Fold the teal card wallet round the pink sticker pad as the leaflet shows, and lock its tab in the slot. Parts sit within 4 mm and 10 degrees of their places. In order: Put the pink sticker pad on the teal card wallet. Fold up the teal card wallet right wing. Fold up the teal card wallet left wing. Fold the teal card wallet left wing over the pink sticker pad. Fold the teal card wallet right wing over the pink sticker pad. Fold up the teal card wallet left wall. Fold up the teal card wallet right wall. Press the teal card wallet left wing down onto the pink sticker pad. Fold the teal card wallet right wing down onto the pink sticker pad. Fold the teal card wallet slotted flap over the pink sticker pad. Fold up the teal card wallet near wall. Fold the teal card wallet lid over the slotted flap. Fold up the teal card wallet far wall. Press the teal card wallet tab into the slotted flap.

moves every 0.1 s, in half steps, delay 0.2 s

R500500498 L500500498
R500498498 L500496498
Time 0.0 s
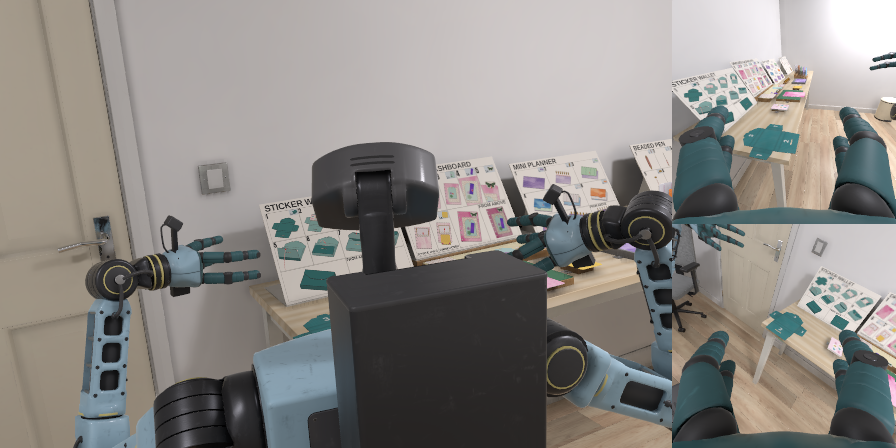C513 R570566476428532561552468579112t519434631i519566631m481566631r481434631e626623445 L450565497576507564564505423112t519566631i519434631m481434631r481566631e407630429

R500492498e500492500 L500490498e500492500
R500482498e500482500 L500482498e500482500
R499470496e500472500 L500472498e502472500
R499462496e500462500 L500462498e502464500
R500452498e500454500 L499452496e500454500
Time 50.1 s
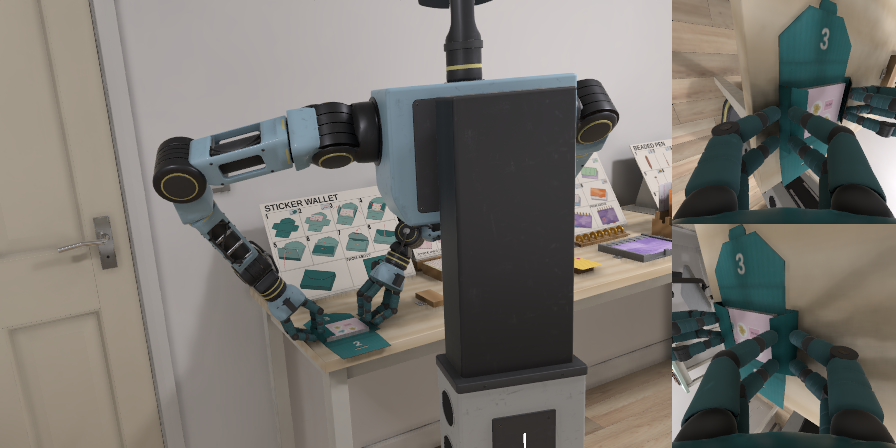C513 R512629570448582476575557534011t519486632i519514632m481514631r481486632e611562562 L479629554552582524574443535007t519512631i519489631m481488631r481512631e432524497

R490494492i500490497m500489497r500509497 L515494503
R490498494i500489496m500488496 L515496503m500501500
R498500498500492500500t500508497r500508497 L522500497500492500500
R505502503500482502500i500487495m500486495 L531500491500482500500i500505498
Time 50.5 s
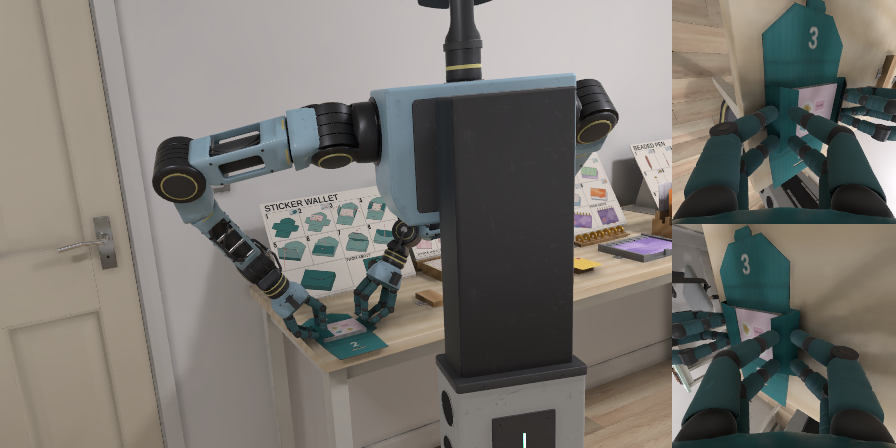C513 R510627569448582476575557534011t519488631i519515632m481515632r481487631e610562562 L480628555552582524574443535010t519512631i519485632m481487631r481512631e432523497

R510502506498474502500i500486495 L540502487500476500500i500506498
R514502509498472502500i500485494m500485494 L544502486500472498500i500507498
R514500507498472502500m500484494 L546502486502472498500
R514500507498472502500i500484494m500484494 L546500488502474498500i500505499
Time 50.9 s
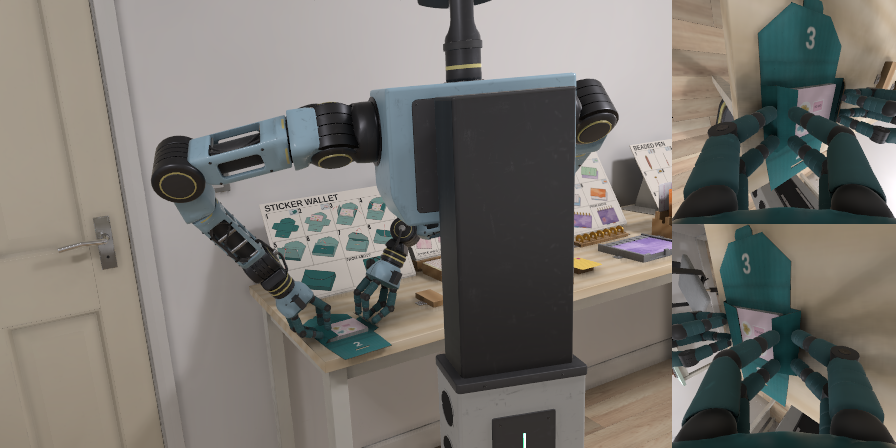C513 R511627570450582473572557540011t519488631i519516632m481515632r481488631e609561563 L483627554549583528572444541009t519512631i519486631m481487631r481512631e432523496

R506500501500480500500i500484494m500483493 L540500493502480498500m500501501
R497500495500488500500i500483493 L533500503
R492500490m500482492r500508496 L524500507
R489500488i500482492 Li500502500m500503500
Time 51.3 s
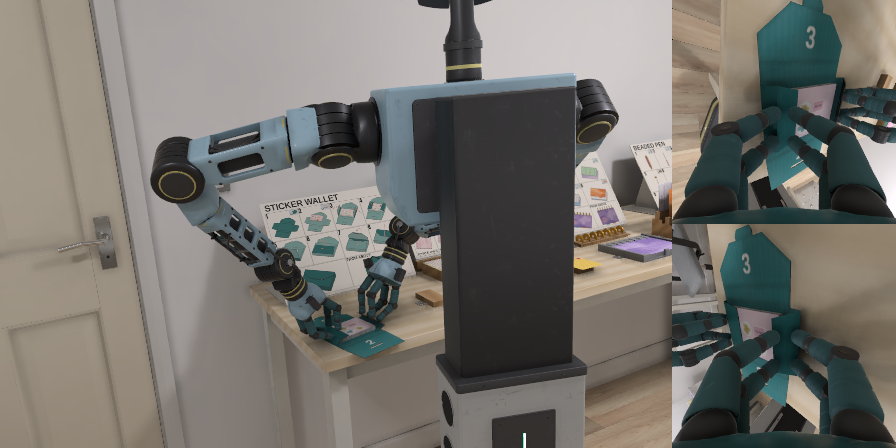C513 R514627571455582465565557550011t519488631i519516632m481515632r481488631e607559564 L488627551544583534565444551006t519512631i519489630m481487631r481512631e432523495

R494500491i500481492m500481492 L511502506m500505500
R499500496m500480492 L506502501503500495500
R506496501t500508496i500480491m500480491 L499498496m500507499
R514488507m500480491 L492490490m500508499
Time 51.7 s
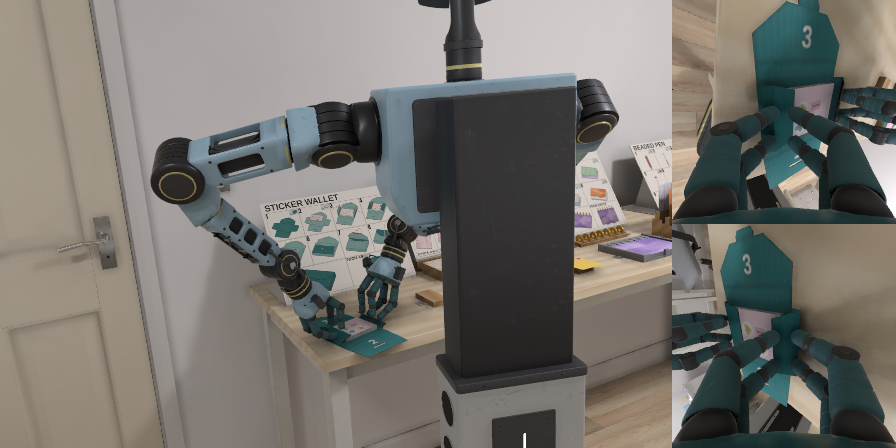C513 R514627571457583465564556552011t519487631i519515632m481515632r481487631e606559564 L490627551543583535565445552008t519512631i519487631m481484632r481512631e432524495

R519472512t500510496m500480491r500510496 L485474487i500502500
R523458513t500507497i500490496m500490496r500508497 L482458483i500498500m500505499
R518462508t500509497r500511496 L489462486m500499499
Rt500511496i500487495m500487495r500515494 Lm500497500
